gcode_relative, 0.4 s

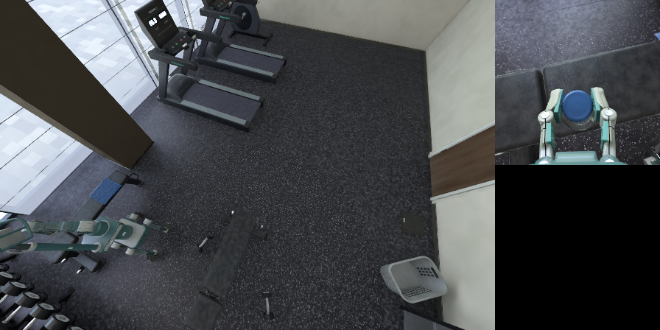R 631 137 690, 73 -22 -65, -28 -96 1, 30. Base. Camera -1491 -311 2624, 16 -42 -89, -95 -32 -2

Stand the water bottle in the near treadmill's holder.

G91 G1 X-16.1 Y-58.0 Z68.2 A-0.2 B-0.2 C-5.6 S20.3
